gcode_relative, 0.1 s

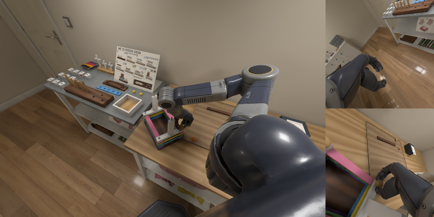R 361 -340 119, -11 16 -98, -11 -98 -14, 20, tips 11 30 124, 24 61 125, 6 68 126, -10 42 56, -22 42 51. L 386 410 251, 0 0 -100, -99 -17 0, 32, tips 15 -23 124, 23 -70 125, 7 -70 125, -10 -40 66, -22 -39 59. Base. Head -34 46. Camera 99 -45 651, 57 -39 -72, -56 -83 0

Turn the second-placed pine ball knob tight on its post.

T1 G91 G1 X0.0 Y0.0 Z0.0 A0.0 B0.0 C0.0 S20.2
T1 M100 (thumb) -1.5 -5.7 1.0
T1 M100 (index) 0.5 2.7 0.5
T1 M100 (middle) 0.3 4.2 1.0
T2 G91 G1 X0.0 Y0.0 Z0.0 A0.0 B0.0 C0.0 S32.2
